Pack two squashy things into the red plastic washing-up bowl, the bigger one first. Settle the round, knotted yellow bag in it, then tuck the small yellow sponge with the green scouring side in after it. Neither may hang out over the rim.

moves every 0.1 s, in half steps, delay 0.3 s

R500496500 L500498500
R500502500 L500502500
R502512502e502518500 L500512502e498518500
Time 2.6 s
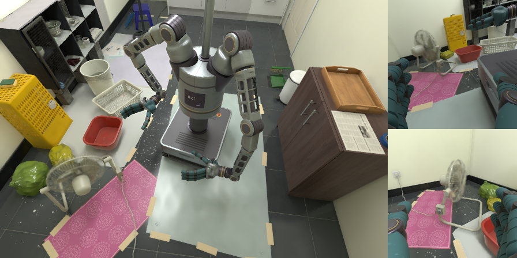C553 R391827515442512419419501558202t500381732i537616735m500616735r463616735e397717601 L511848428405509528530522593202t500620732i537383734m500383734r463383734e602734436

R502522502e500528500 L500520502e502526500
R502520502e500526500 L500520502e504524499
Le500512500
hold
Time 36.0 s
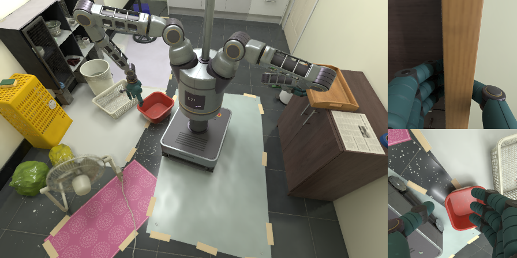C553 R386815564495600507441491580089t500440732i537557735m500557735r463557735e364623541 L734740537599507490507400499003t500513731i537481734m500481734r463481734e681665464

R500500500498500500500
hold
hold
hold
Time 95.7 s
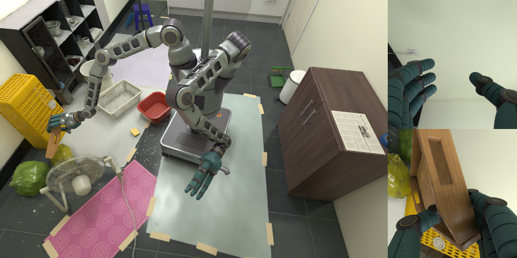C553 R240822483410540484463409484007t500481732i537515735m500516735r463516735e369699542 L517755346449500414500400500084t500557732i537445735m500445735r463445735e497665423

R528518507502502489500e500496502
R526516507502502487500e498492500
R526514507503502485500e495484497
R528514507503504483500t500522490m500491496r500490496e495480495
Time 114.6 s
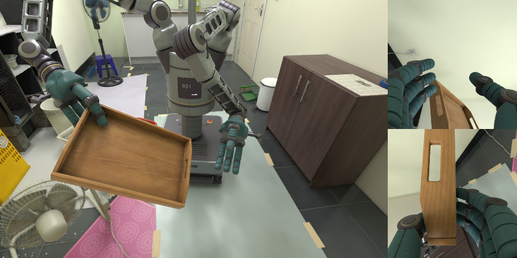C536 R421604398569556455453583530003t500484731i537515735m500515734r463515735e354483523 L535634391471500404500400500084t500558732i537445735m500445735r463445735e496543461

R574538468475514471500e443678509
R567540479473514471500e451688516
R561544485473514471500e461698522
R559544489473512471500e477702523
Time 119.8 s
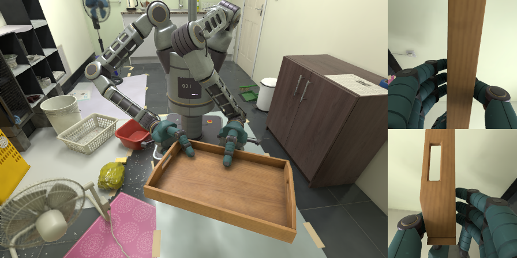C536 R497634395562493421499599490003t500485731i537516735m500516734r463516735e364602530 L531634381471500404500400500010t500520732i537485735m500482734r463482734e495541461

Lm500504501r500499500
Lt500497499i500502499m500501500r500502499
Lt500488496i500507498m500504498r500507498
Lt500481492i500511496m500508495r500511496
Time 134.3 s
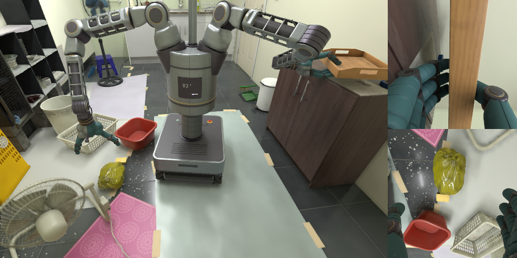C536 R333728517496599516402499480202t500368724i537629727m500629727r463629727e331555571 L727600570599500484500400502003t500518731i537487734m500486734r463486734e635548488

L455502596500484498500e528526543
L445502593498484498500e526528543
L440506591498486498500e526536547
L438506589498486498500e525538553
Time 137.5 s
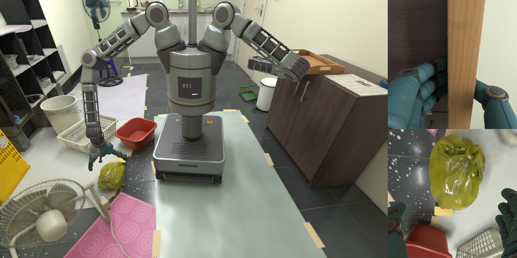C536 R338777523496598521403501477202t500370726i537627729m500627729r463627729e350597560 L698618631599504515504400501009t500520732i537482735m500482735r463482735e638587513

R500546500 Lt500518500i500480499m500479499r500480499
R500546500 Lt500517500i500483501m500483500r500483500
R500548500 L500500502m500489501r500489501
R498548500 Li500495501m500496501
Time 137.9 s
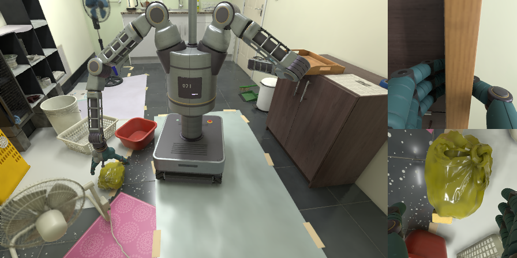C536 R339788523496598521403501476202t500370726i537627729m500627729r463627729e358608557 L698618631599503515503400501033t500532732i537471733m500470734r463471734e638587513

R500546500
R498542500t500503502i500497502m500497502r500497502
R498538502t500509505i500491505m500491505r500491505
R498530500t500513506i500488506m500487506r500487506
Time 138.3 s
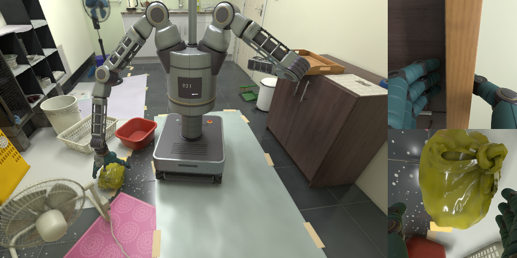C536 R339799523496598521403501476202t500370726i537627729m500627729r463627729e369619553 L698618631599504515503400501060t500545732i537457734m500457734r463457734e638587513

R498516500t500512505i500488504m500487504r500488504e531518477
Ri500489502m500489502r500490502e509504486
R498498498500498502500i500490501m500490500r500490500
Rt500502500i500488500m500488500r500488500
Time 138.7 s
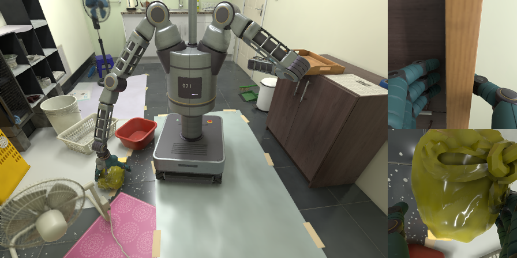C536 R339806523496598520403501476202t500381731i537618733m500615734r463615734e380626548 L698618631599504515504400501061t500546732i537457735m500457734r463457734e638587513

Rt500505500i500487501m500489500r500488500
Rt500508499i500487500m500488500r500488500
Rt500511500i500494500m500495500r500495500
Rt500510500i500494500m500495500r500495500
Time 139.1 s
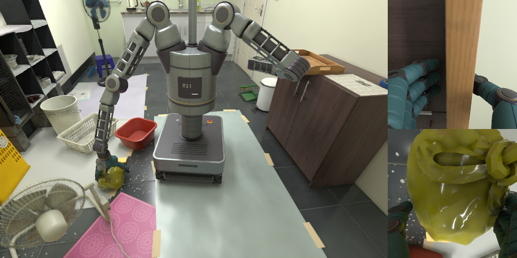C536 R338807523495598520403500476188t500385732i537603734m500601735r463601735e380626547 L698618631599504515503400501061t500546732i537457735m500457734r463457734e638587513

Rt500511500i500495500m500497500
hold
Rt500508502i500493501m500494501r500495501
Rt500517503i500487502m500488501r500489501
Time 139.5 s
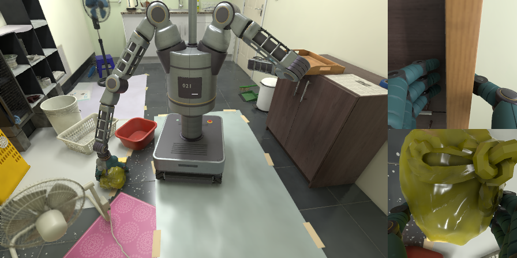C536 R339807523495598520403500475173t500395732i537598734m500596734r463594735e380626547 L698618631599504515503400501061t500546732i537457735m500457734r463457734e638587513

Rt500525504i500482502m500483502r500485501
Lt500503500i500497500m500497500r500497500
Rt500520502m500488501 L498496502t500509500i500491500m500492500r500491500
Rt500514501i500489501m500491500 L494494502t500509500i500491500m500491500r500491500
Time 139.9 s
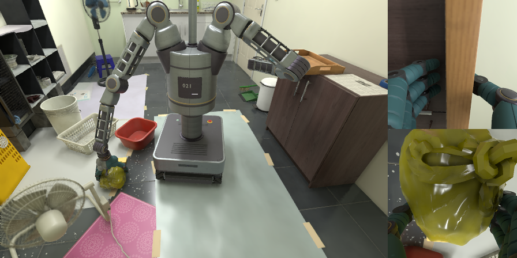C536 R338807523495598520403500475165t500399732i537595734m500592735r463590735e380626547 L698618631599504515503400501061t500546732i537457735m500457734r463457734e638587513

Rt500510501i500491501m500493500r500494500 L488490499i500493500r500493500
Rt500507500m500495500r500495500 L482486499t500504500
Rt500506500i500492500 L474484497
Rt500506500i500493500r500496500 L464484496
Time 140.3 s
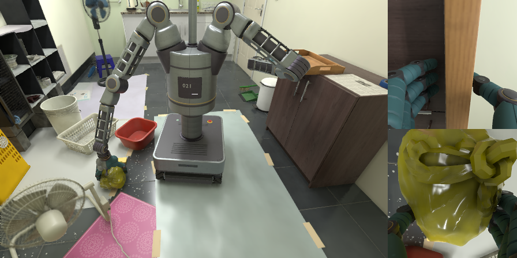C536 R338807523495598520403500475155t500404733i537591735m500587735r463586735e380626547 L697617631599504515504400501075t500553732i537449735m500449734r463449734e638587513

Rt500506501m500496500r500497500 L450486496502502502500
L440490495502502504500e476540503
Rt500507501i500494501 L434492495500504504500e460560498
Rt500507501 L434494493500504504500
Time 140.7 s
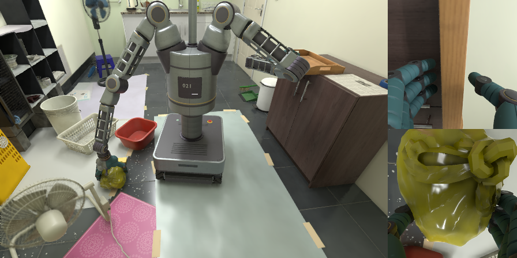C536 R338807523495598520403500475160t500399731i537590734m500587735r463586735e380626547 L689614629599505516505400500079t500555732i537448735m500448734r463448734e637589513

Rt500507501m500496500r500497500 L442496495
Rt500507501 L454498496502502502500
Ri500494500r500498500 L476498499
hold
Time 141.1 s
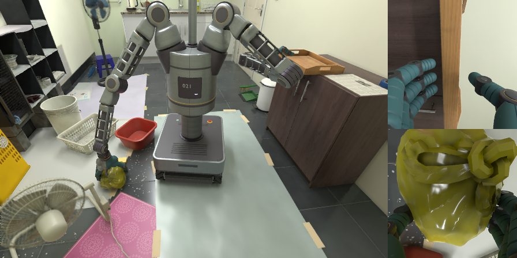C536 R338807523495598520403500475162t500398731i537591734m500588734r463586735e380626547 L675613628599509514509400501079t500555732i537448735m500448734r463448734e630598513

L502500504
Rt500507502
hold
hold
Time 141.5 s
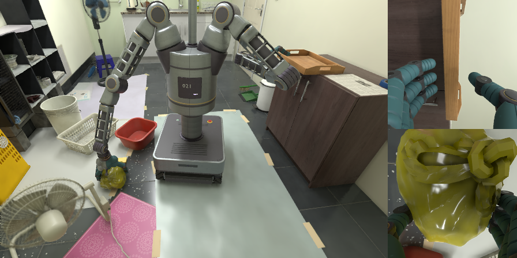C536 R338807523495598520403500475162t500397730i537591734m500588734r463586734e380626547 L672613627599509514509400500079t500555732i537448735m500448734r463448734e629600513

L500500502
L500502502
hold
L500500500
hold
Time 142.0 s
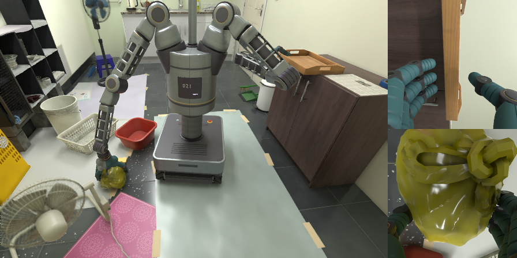C536 R338807523495598520403500475163t500396731i537591734m500588734r463586734e380626547 L672613628599509514509400500079t500555732i537448735m500448734r463448734e629601514

hold
Rt500511502i500493501m500495500r500496500 L502492502
Rt500515502i500491501m500493500r500494500 L502484502500500498500
R500494502t500519503i500489502m500491501r500492501 L502472500498502496500
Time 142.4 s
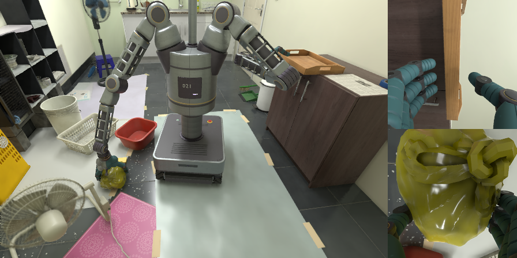C536 R338807523495598520403500475163t500396731i537591734m500588734r463586734e380626547 L672613627599509514509400500079t500555732i537448735m500448734r463448734e629601514

Rt500519503m500491501r500492501 L502462498498502494500e494506498
R500490500i500489501 L508456498500500494500e479514487
R502486498 L516456499500500496500e485506487
R500474498m500492501 L530464501498500500500
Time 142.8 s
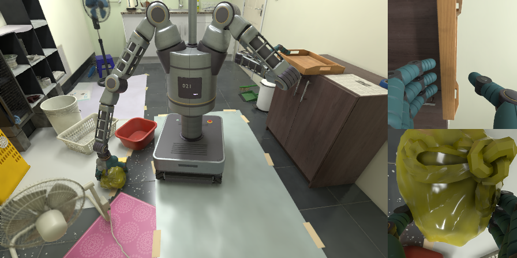C536 R338806523495598520403500475156t500401731i537589734m500586734r463584735e379625548 L672607627599506513506400500079t500555732i537448735m500448734r463448734e629601514

R500462498t500516502i500490501 L542474504498500504500
R500452500r500493501 L552488507500500508500
R502442502i500490501 L558494509499500512500
R502430510 L566496511497498514500e524462493
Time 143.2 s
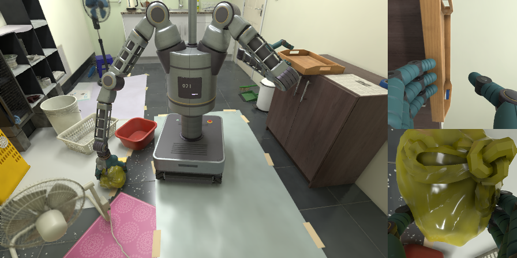C536 R338802523494598520403499475155t500402732i537588734m500585734r463584735e371619550 L678601627599508512507400501079t500555732i537448735m500448734r463448734e628600512

R503420518m500492501r500493500 L568496509497498516500e532450494
R505408528 L566496509497498520500e526456493
R506400536m500492500 L566496509497500524500i500499500e520470497
R506398540t500516502i500489501r500493500 L568496509497500526500e520472501
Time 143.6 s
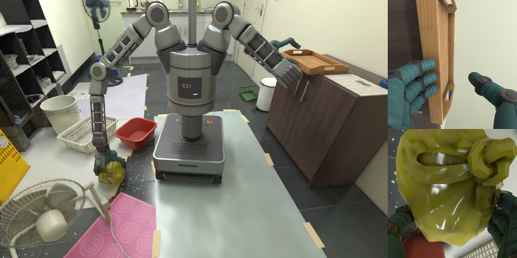C536 R339787526492598519403497475154t500403731i537588734m500584735r463583735e355604555 L692600629597521512520402503079t500555732i537448734m500448734r463447734e633594512

R508402546502502496500m500492500 L568498509497500528500
R509416557502506496500r500493500e458426550 L570498509497498528500m500499501
R513434567504510494500e471446559 L570498509497498526500
R516458583504512494500m500492500r500493500e481464565 L568498509497498524500
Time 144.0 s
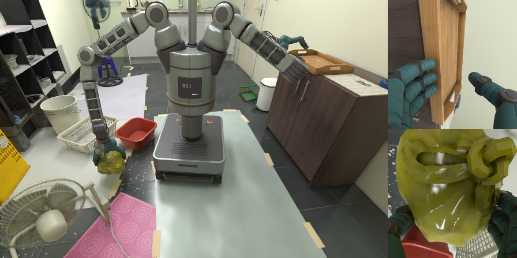C536 R341766535492598519403497476152t500403731i537587735m500584734r463582735e341583563 L705600631590542511542409505080t500555732i537447734m500447734r463447734e638588513

R516476593502514496500e489476568 L568498509497500522500m500501500
R519492605500518498500r500492500e494488576 L566500509497500520500m500502500r500501501
R519496605500520498500t500516502e500492578 L562500509499500518500i500502501
R521500607500520498500i500489501m500492501e504496580 L552502507499498514500m500503499
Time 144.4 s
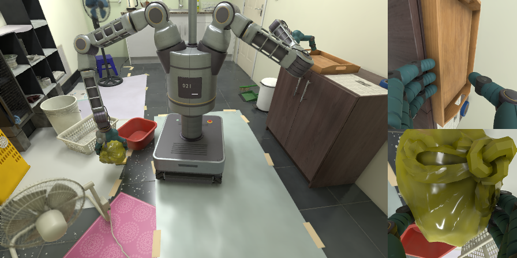C536 R344759551495598520401498483152t500403731i537587735m500583734r463582734e336574577 L717601632581558510558419508081t500555732i537446734m500445735r463446734e644581517

R519498607500520498500e508494582 L540498504500498508500r500502500
R521498609502520498500e512496585 L514494501500500504500
R519498607502518498500i500489500e514492583 L490484500i500502499m500502500r500503499
R519500607500518498500e516492579 L466474496500500498500r500502499
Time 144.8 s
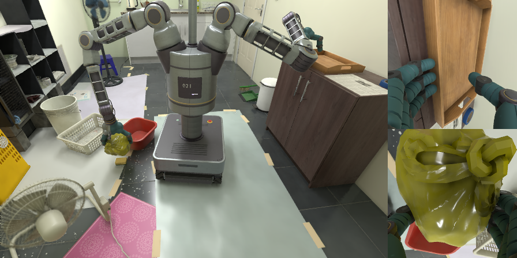C536 R348759573498598520400499498151t500403731i537586735m500583734r463581734e337572595 L727602633572569509568427509080t500555732i537446735m500447735r463446735e648576521

R519500609500520500500e520490579 L448462493i500500499m500499500r500500499
R519498607500520500500t500517501m500492500e524490579 L436452493500500502500i500499500m500499500r500499500e511460488
R519498607500518500500e526492577 L432448493e521412479
R519498607500518500500e528492575 L438452491498500504500e525384475
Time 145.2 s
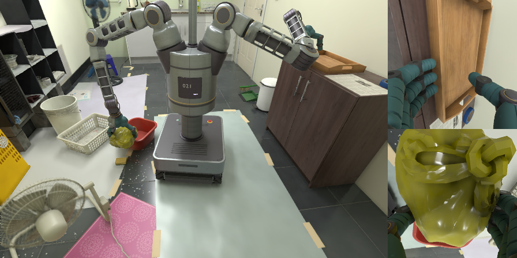C536 R353759599502598521401499514151t500403731i537585734m500583735r463581734e341570613 L719595633572569510568428509079t500555732i537448734m500448734r463448734e649575521

R521498607500520500500t500516502i500489501m500491501r500492501e531492572 L448462491e521388481
R521500607500520500500e529492563 L470480497e510430490
R519500605500518500500e518488541
R517506595500516500500m500491500e513498525
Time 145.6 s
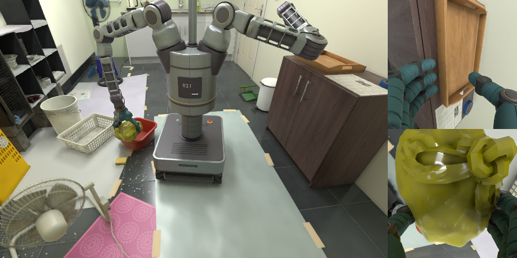C536 R357760619505598520403499526149t500405731i537585734m500582734r463581734e347568629 L708587631571569509569428509079t500555732i537448735m500448734r463448734e653555516

R514512581502514500500e517506525
R511526561502510500500 L498496498500500502500
R508538538502506500500r500492500
R503550516
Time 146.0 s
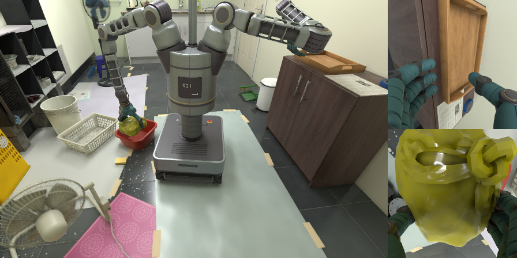C536 R361762640507598519408500538149t500405731i537585734m500582735r463581735e351567637 L707587631571570509570429509079t500555732i537448735m500448734r463448734e653551515

R500554504 L500498498
R500548500r500492500
R500536498e514540491
R500518496
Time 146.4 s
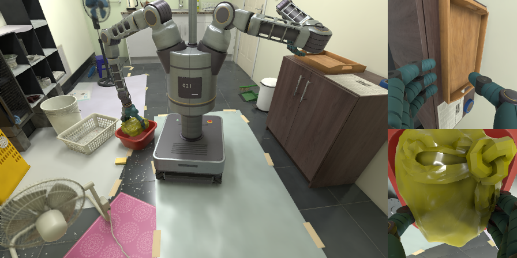C536 R362774645509598518409500541149t500405731i537585734m500581735r463581735e353577634 L707587631570571509570429509079t500555732i537448735m500448734r463448734e653551516

Rt500517502
hold
hold
hold
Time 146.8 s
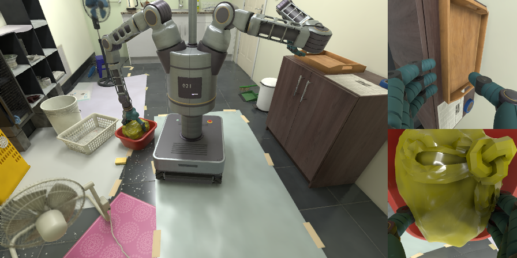C536 R363777645508598519409500540149t500405731i537585734m500581735r463580734e355583632 L707587631570571509570429509079t500555732i537448735m500448734r463448734e653551516

hold
hold
L498496496
hold
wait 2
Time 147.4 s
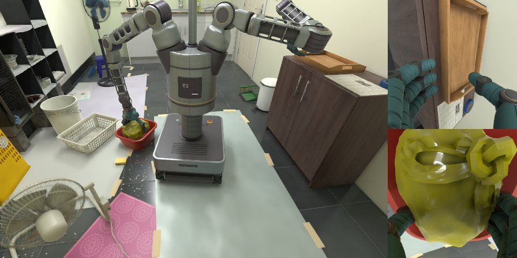C536 R363778645508598519409499540148t500405731i537585734m500581735r463580734e355582632 L707587631570571509570429509079t500555732i537448735m500448734r463448734e653551515

R500504500
R500512500
R500526500
R498536500
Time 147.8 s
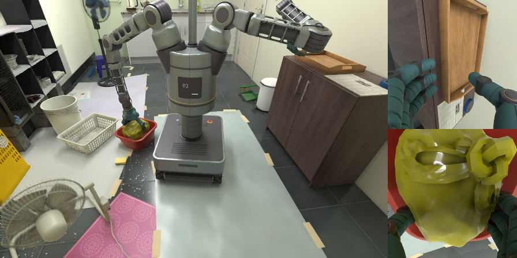C536 R362778645508598519409499540148t500405731i537585734m500581735r463580734e355583632 L707586631570571509570429509079t500555732i537448735m500448734r463448734e653551515

R502548498500502500500
R500554500e516560455
R502556500e519562447
R502550500e517560443
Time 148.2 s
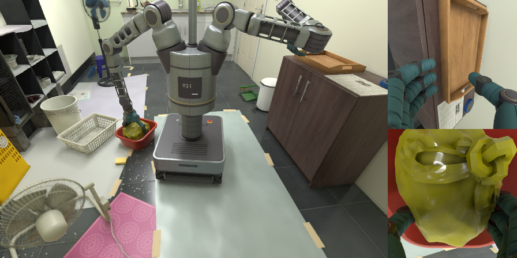C536 R363786645509598519409500541148t500405731i537585734m500581735r463580734e356591625 L707586631570571509570429509079t500555732i537448735m500448734r463448734e653551515

R498542498e520552457
R494534500e528540495
R492532502e539534524
R496532504e541534526
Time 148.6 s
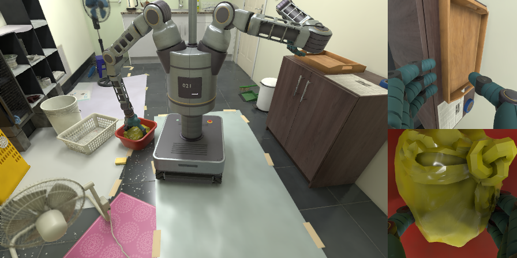C536 R363797645509598518409500541148t500405731i537585734m500581735r463580734e359603612 L707586630570571509570429509079t500555732i537448735m500448734r463448734e653551515

R496526504e535532516 L500498498
R496522502e528526505 L500498498
R498514500e518518499
Re506510494
